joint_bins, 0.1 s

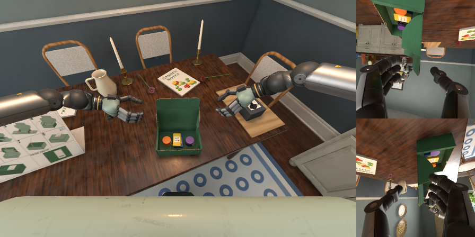R joints 101 64 -118 103 -34 31 -35, 545 -202 1008, 10 72 -68, -99 12 -3, 55, tips 0 -37 145, 23 36 147, 0 36 146, -23 36 147. L joints 89 71 -114 107 -15 37 -31, 514 178 1017, 15 -90 -42, 99 17 -1, 65, tips 0 42 145, 23 -41 147, 0 -40 147, -23 -41 147. Torso joints 778. Base. Head 0 55. Camera 126 0 1497, 57 0 -82, 0 -100 0

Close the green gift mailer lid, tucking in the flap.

135 121 127 129 115 122 129 113 128 128 128 128 128 128 128 128 128 128 128 128 130 129 129 130 126 127 130 132 128 128 128 128 128 128 128 128 128 128 128 128 128 128 128 128 128 128
